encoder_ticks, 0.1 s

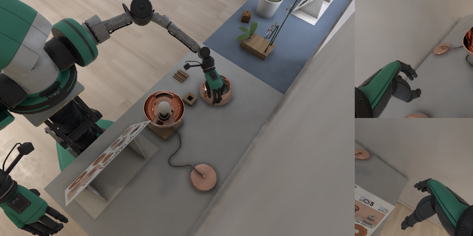R joints 118 66 -77 109 -97 89 -138, 500 -263 376, 1 1 -100, 100 0 1, 96, tips 15 -12 123, 21 106 124, 4 106 125, -13 107 122, -28 104 102. L joints -47 110 30 70 -11 34 106, 598 493 152, 30 -14 -94, -86 38 -33, 32, tips 15 -23 125, 23 -70 126, 6 -71 125, -10 -40 66, -21 -39 60. Torso joints 241. Base. Camera 790 -115 1100, -24 39 -89, 78 63 6
3388,2800,1169,3283,943,3064,477,96,15,-12,123,21,106,124,4,106,125,-13,107,122,-28,104,102,1509,3294,2391,2843,1928,2430,3251,32,15,-23,125,23,-70,126,6,-71,125,-10,-40,66,-21,-39,60,241,0,0,2048

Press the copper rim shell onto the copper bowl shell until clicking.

3388,2800,1169,3284,943,3064,477,96,15,-12,123,21,106,124,4,106,125,-13,107,122,-28,104,102,1545,3283,2347,2896,1909,2305,3309,32,15,-23,125,23,-70,126,6,-70,125,-10,-41,66,-21,-39,60,241,0,0,2048
